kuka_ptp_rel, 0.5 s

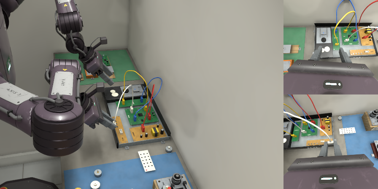R joints 96 51 -106 140 -76 -49 -4, 437 -157 115, 69 2 -73, 1 -100 -2, 19. L joints 121 32 -127 130 -56 -31 -6, 482 105 126, 63 -7 -77, -12 -99 -1, 58. Torso joints 727. Base. Camera 296 -869 774, 26 76 -59, 96 -27 7

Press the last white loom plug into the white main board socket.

R: PTP_REL {A1 -5.87, A2 -7.12, A3 -4.50, A4 -6.74, A5 6.17, A6 -7.45, A7 -1.49}
R: GRIP(0.1)
L: PTP_REL {A1 3.15, A2 24.77, A3 -3.75, A4 4.61, A5 2.62, A6 8.04, A7 -27.60}
L: GRIP(59.7)
SET_torso({t1 -1.5})
